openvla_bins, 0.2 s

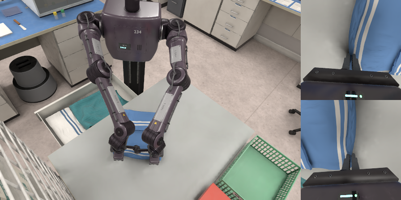R -162 296 1050, -7 51 86, -4 86 -52, 5. L 14 316 1050, -7 51 86, 4 -86 51, 6. Base. Camera 1816, 7 -61 -79

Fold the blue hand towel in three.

128 128 128 128 128 128 15 128 128 128 128 128 128 0 128 128 128
